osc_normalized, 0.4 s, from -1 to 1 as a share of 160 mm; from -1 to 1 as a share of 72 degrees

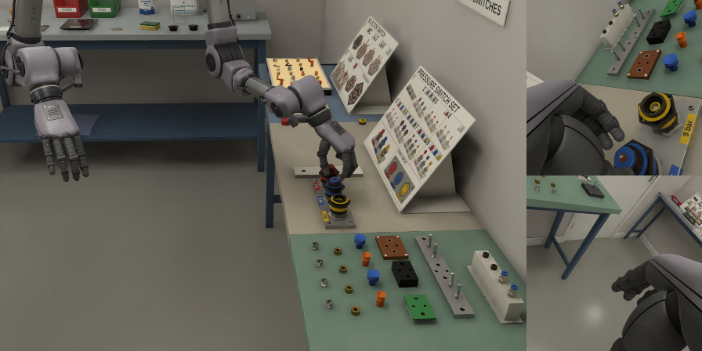R 350 -300 213, 0 0 -100, 100 0 0, 96, tips 15 -12 123, 26 105 124, 5 106 125, -16 106 122, -40 102 103. L 535 306 94, 0 0 -100, -92 -40 0, 28, tips 15 -25 124, 22 -68 125, 5 -68 125, -12 -42 61, -27 -38 56. Base. Camera 1472 -542 781, -73 48 -49, 55 84 1

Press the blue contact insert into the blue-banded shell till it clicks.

[0.000, 0.000, 0.000, 0.000, 0.000, 0.000, -1.00, 0.000, 0.000, 0.000, 0.000, 0.000, 0.000, 0.000, 0.000, 0.000, 0.000, 0.000, 0.000, 0.000, 0.000, 0.000, 0.000, 0.000, 0.000, 0.000, 0.000, 0.000, 0.60, 0.001, -0.024, 0.000, 0.002, 0.035, 0.000, 0.000, 0.032, -0.001, 0.001, 0.009, 0.021, -0.003, 0.000, 0.015, 0.000, 0.000, 0.000]
